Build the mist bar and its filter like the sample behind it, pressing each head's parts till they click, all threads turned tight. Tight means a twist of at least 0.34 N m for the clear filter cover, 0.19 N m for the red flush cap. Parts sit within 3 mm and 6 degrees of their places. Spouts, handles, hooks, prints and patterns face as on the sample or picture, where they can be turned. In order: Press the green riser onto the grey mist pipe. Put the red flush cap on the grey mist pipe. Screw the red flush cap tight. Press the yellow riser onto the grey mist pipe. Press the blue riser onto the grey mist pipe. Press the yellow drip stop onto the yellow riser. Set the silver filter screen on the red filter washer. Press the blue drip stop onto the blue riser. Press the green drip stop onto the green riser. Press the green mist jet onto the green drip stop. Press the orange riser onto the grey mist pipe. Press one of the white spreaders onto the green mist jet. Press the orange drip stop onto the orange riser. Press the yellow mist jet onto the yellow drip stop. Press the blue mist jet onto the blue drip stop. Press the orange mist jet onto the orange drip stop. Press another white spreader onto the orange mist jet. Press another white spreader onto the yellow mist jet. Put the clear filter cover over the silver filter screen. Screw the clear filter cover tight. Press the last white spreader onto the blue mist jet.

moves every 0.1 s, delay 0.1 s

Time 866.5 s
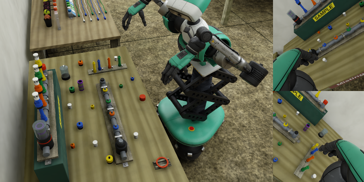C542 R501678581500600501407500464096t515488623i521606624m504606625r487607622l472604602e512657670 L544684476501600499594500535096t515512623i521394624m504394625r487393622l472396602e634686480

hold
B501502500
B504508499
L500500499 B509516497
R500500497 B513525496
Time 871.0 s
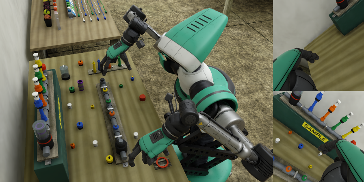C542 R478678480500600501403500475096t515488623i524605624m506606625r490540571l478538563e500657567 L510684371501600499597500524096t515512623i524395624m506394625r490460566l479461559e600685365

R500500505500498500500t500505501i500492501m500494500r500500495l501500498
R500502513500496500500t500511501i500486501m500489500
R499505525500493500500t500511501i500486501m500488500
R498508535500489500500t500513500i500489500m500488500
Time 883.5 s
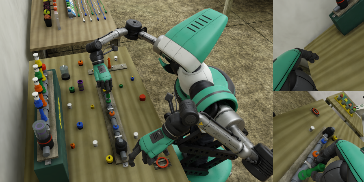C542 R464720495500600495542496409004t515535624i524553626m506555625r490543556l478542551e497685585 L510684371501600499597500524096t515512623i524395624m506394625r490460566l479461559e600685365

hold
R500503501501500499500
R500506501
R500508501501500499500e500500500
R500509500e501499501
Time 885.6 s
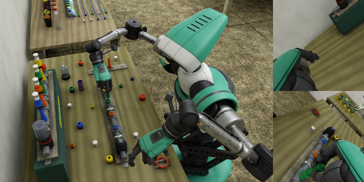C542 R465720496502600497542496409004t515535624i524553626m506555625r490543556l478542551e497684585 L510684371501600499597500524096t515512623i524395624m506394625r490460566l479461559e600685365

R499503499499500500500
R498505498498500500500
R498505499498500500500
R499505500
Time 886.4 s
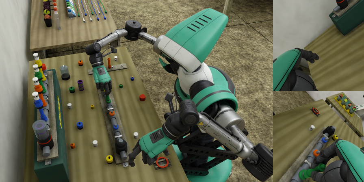C542 R464722495502600494542494410004t515535624i524551625m506556625r490543556l478542551e496686585 L510684371501600499597500524096t515512623i524395624m506394625r490460566l479461559e600685365

R500512501
Rm500491496
hold
hold
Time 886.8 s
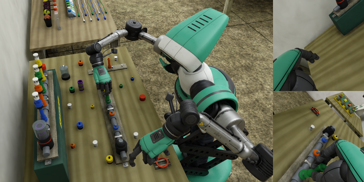C542 R464723495501600494542494409003t515535624i523551625m505556625r490543556l478542551e497687586 L510684371500600499597500524096t515512623i524395624m506394625r490460566l479461559e600685365

R500505501
R500500501e500496499
R500494500
R500490500
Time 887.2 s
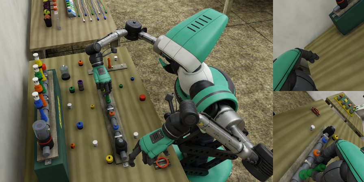C542 R464722495502600495542494410004t515535624i524551625m505556625r490543556l478542551e497686585 L510684371501600499597500524096t515512623i524395624m506394625r490460566l479461559e600685365

R501491500
hold
hold
hold
hold
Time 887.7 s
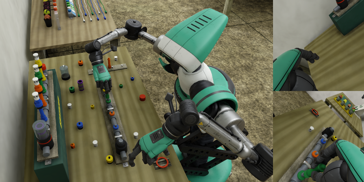C542 R464720495502600495542494410004t515535624i524551625m505556625r490543556l478542551e497685585 L510684371501600499597500524096t515512623i524395624m506394625r490460566l479461559e600685365

hold
R502502500
R504504500
R503505500
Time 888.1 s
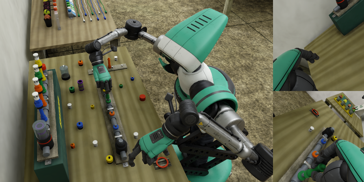C542 R465720495502600495542494410004t515535624i524551625m505556625r490543556l478542551e497685585 L510684371501600499597500524096t515512623i524395624m506394625r490460566l479461559e600685365

R501504500
R500505500
R500506500
R500509500
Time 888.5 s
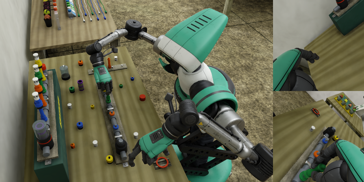C542 R465722495502600495542494410004t515535624i524551625m505556625r490543556l478542551e497686586 L510684371501600499597500524096t515512623i524395624m506394625r490460566l479461559e600685365

R500510500
hold
hold
R501502500
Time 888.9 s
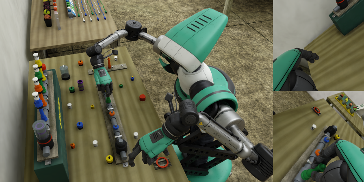C542 R465725495502600495542494410004t515535624i524551625m505556625r490543556l478542551e497687586 L510684371501600499597500524096t515512623i524395624m506394625r490460566l479461559e600685365

hold
R500503500t502521492i497489496m500489495
R500508500t503524491i497488495m500487494
R500513500t503525490i497487495
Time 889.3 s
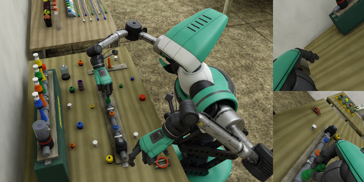C542 R465725495501600494542494410003t515535624i524551625m505556625r490543556l478542551e497687586 L510684371501600499597500524096t515512623i524395624m506394625r490460566l479461559e600685365

R500517500
R499520500m500488494
R500519500
hold
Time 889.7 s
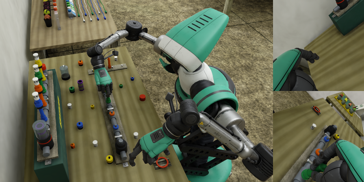C542 R465726495500600493542494409001t515535624i524547624m506556624r490543556l478542551e497688586 L510683371500600499597500524096t515512623i524395624m506394625r490460566l479461559e600685365

hold
R501510500e499497498
R501502500e499497498
R501498499e499498498
R501496499
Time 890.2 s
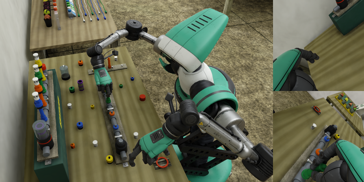C542 R465726495501600494542495409002t515535624i525547625m507556625r490543556l478542551e497686586 L510684371501600499597500524096t515512623i524395624m506394625r490460566l479461559e600685365

R502495499
R502496499
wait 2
R501498499t501513496i497495498m499493497
R501499499t500499500i500499500m500499500
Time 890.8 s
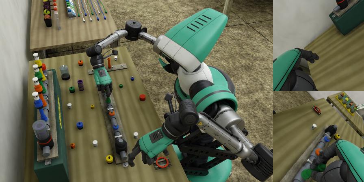C542 R465725495501600495542495410002t515535624i525548625m507557625r490543556l478542551e497686586 L510684371501600499597500524096t515512623i524395624m506394625r490460566l479461559e600685365

Ri500501500m500501500
Rt500499500i500501500m501502500
R501498500t500499500i500502500m500503500
R500496501t501499500i501506501m500503500
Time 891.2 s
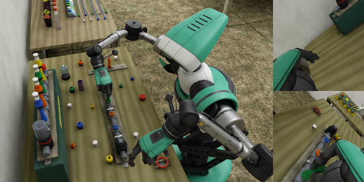C542 R465725495502600495542495410007t514532625i525550625m507558626r490543556l478542551e497686586 L510684371501600499597500524096t515512623i524395624m506394625r490460566l479461559e600685365

R500488500t501493499i501515499m500508500r500498504l500499503
R500480500t501487499i500526497m500512499
R504473502500499500500t500484500i499528498m500516500r500498507l501498506
R510473504501497500500t500486500m499514500r500500504l501499503
